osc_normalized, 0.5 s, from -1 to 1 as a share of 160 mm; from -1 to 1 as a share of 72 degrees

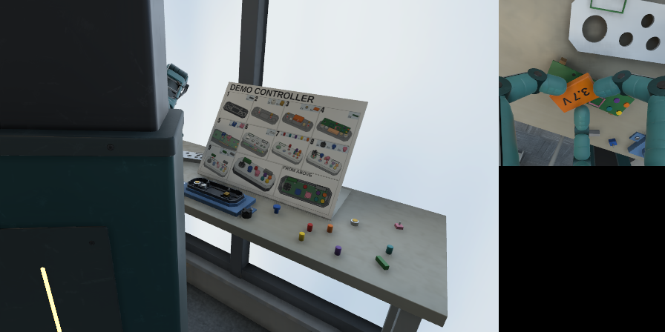R 516 -1 45, 1 1 -100, -67 -74 -1, 32, tips 0 -27 137, 20 11 136, -20 12 137. Base. Camera -400 -141 376, 91 -15 -38, -14 -99 6

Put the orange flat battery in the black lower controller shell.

[-0.596, -0.415, 0.044, -0.001, 0.001, -0.286, 0.77, 0.000, 0.000, 0.000, 0.000, 0.000, 0.000, 0.000, -0.006, -0.006, 0.000, 0.000, 0.000]
